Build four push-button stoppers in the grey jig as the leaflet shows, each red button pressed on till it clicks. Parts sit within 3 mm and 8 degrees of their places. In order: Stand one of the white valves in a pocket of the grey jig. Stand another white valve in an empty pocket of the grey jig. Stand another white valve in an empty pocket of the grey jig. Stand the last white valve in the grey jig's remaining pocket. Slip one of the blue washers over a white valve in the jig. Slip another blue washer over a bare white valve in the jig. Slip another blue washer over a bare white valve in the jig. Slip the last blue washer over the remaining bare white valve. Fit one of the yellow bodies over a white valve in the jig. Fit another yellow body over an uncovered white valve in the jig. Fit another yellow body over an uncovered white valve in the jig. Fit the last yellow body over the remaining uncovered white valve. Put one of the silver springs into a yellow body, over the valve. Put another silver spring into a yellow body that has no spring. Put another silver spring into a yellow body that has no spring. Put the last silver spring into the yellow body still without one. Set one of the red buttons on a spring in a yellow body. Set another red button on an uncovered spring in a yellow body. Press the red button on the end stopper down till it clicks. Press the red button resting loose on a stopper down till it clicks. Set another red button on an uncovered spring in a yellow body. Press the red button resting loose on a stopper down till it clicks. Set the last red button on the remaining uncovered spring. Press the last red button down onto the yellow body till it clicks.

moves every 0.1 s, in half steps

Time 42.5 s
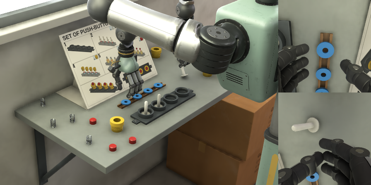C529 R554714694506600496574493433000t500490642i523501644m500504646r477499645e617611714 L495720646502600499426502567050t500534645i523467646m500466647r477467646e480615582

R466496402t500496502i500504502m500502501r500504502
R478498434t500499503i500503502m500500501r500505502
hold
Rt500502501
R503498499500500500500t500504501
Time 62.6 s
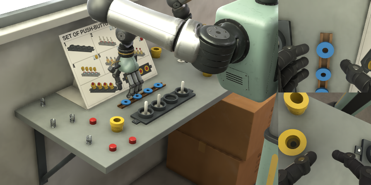C529 R572716710536580452466463414024t500478645i523600632m500520647r477602629e598614708 L495720646502600499426502567050t500534645i523467646m500467647r477467646e480615582

R500492539509468517500e496490495
R498490540508468518500e497494498
R493492540506470517500
R493492540506470517500
R491492539508470518500
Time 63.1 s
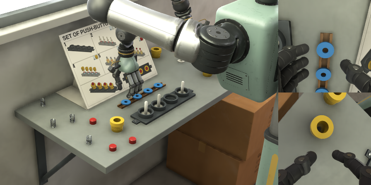C529 R570715722534588468499466406024t500478645i523600632m500520647r477602629e600610707 L495720646502600499426502567050t500534645i523467646m500467647r477467646e480615582

R489492540508470518500e506494501
R487492539506470517500e506498501
R487492539508470518500e502496501
R485492538508470518500e507500504
R484492537508470518500e512504507
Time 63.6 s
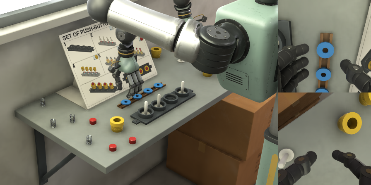C529 R566713734525595482532474409024t500478645i523600632m500520647r477602629e603608708 L495720646502600499426502567050t500534645i523467646m500466647r477467646e480615582

R482494536508470518500e514508508
R482494536506470517500e512510507
R482494536506470517500e512510507
R480492535508470518500e516512509
R481494528508470518500e522512510
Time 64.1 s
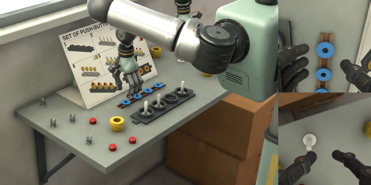C529 R560712744512599493560487421024t500478645i523600632m500520647r477602629e609609711 L495720646502600499426502567050t500534645i523467646m500467647r477467646e480615582

R483494525506470517500e522514510
R489494519504474516500e524516511
R493496512505480512500e520516509
R497498505503490506500
R498498499
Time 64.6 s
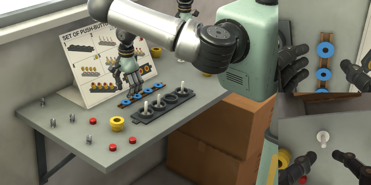C529 R557712749503600497574496433024t500478645i523600632m500520647r477602629e616612714 L495720646502600499426502567050t500534645i523467646m500467647r477467646e480615582

hold
hold
R502520497
R502544497e494542506
R501550498
